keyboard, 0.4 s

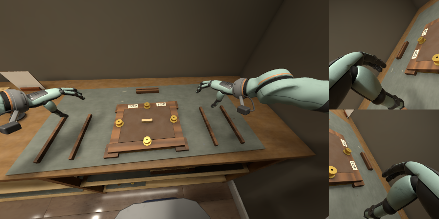R 175 301 335, -23 94 25, -62 -34 71, 70, tips 13 -2 104, 20 81 105, 6 81 105. L -333 302 279, 17 94 30, -45 34 -82, 70, tips 13 2 105, 20 -81 105, 6 -81 105. Base. Camera 462, 1 75 66, 100 -2 0

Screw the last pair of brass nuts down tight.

esc
